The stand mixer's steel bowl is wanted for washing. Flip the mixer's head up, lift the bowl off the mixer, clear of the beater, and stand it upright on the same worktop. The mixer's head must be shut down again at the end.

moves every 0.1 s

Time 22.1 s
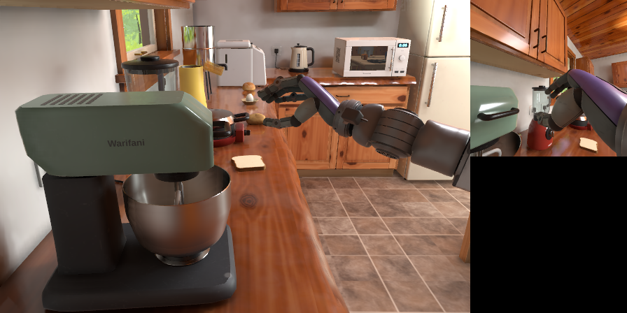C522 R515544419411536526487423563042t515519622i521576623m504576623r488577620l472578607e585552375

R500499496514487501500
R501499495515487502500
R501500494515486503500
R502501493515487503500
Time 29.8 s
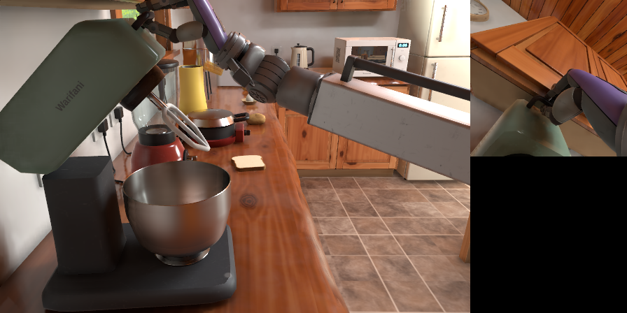C522 R465502404400500494500400500002t514535621i521553620m505551620r487553618l473556607e536534397

R506501500t500501498i500503501m500503500r500504500l500504500
R509500501t501497499i500508502m500508501r500508501l500508500
R513500501t501492500i500513502m500512502r500512501l499511500
R520500501t501489500i500513502m500514502r500512501l499512500
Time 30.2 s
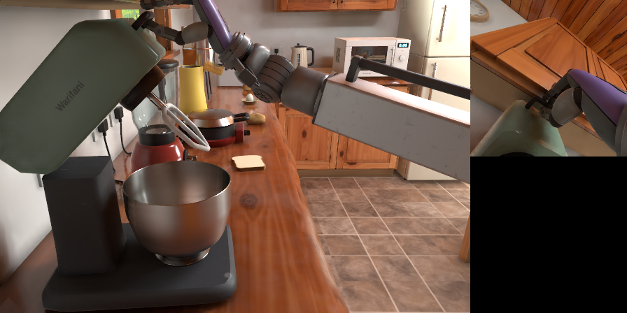C522 R468502404400500494500400500015t515530621i521561622m505559621r487561619l473564607e539534397

R524501500500501500500t501490500i500511501m499511502r500510501l500510500
R525504498498504499500t500496501
R523508496497509498500t500501501i500502500
R522512493495513496500
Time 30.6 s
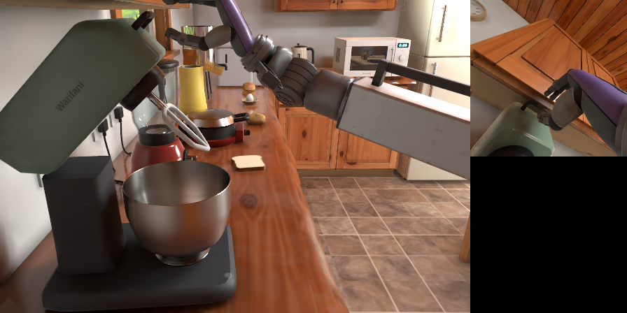C522 R477504404400501500499400503033t515522622i521571623m504570623r487571620l472573607e548536393

R521517490494516494500m500501500
R522522487493516492500
R524525488494516490500
R525528488494514488500
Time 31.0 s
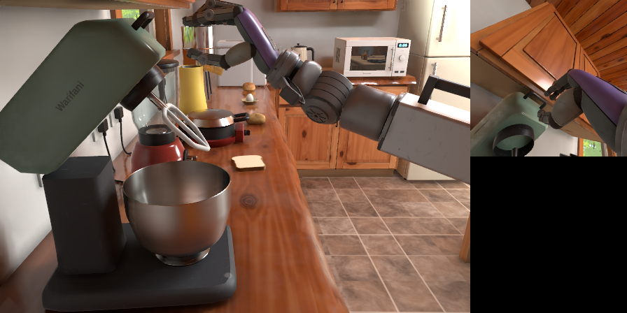C522 R485513400403512521491401512032t515524622i521571623m504571623r487571620l473573607e559539378

R526531488494514486500
R525534487494512485500
R525537488494510484500
R521539489494507483500
